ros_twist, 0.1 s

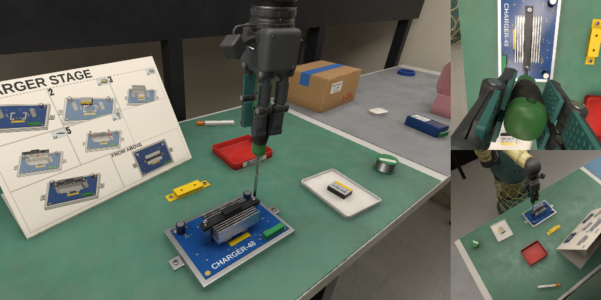R 719 -65 243, 0 1 -100, 100 -1 0, 31. Base. Camera 341 163 440, 79 -34 -51, -38 -92 3

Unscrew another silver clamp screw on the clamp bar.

twist: {linear: {x: 0.009, y: -0.007, z: 0.006}, angular: {x: 0.02, y: 0.02, z: -2.15}}
gripper: {position: 0.000}
cmd_vel: {linear: {x: 0.000, y: 0.000}, angular: {z: 0.00}}
